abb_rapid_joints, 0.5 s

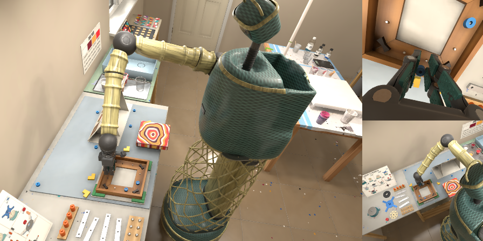R joints 103 5 44 97 101 45 93, 669 90 895, 0 -1 -100, 20 98 -1, 19. Torso joints 820. Base. Camera 626 905 2067, -25 -69 -68, -97 19 16
MoveAbsJ [103.1,5.4,44.2,97.1,101.3,45.4,93.0], vmax, fine, tool0;
g_MoveTo 18.6;
Set_torso [820.0];
Set_base [0.0,0.0,0.0];

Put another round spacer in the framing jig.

MoveAbsJ [101.0,3.3,43.4,95.5,100.4,44.1,98.3], vmax, fine, tool0;
g_MoveTo 0.0;
